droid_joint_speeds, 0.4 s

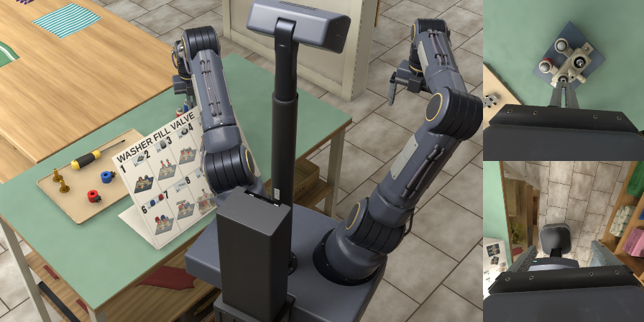R joints -14 14 11 86 -21 89 27, 418 -152 364, 0 0 -100, 0 -100 0, 110. L joints 30 40 -22 72 0 56 -5, 428 580 85, 0 0 -100, 66 -75 0, 7. Torso joints 585. Base. Camera -909 -441 1383, 62 39 -68, 51 -86 -2

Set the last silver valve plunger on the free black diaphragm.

[0.00, 0.00, 0.00, 0.00, 0.00, 0.00, 0.00, 0.00, 0.05, 0.02, 0.08, -0.01, -0.05, -0.01, -0.29, 1.00, 0.000, 0.000, 0.000, 0.000]
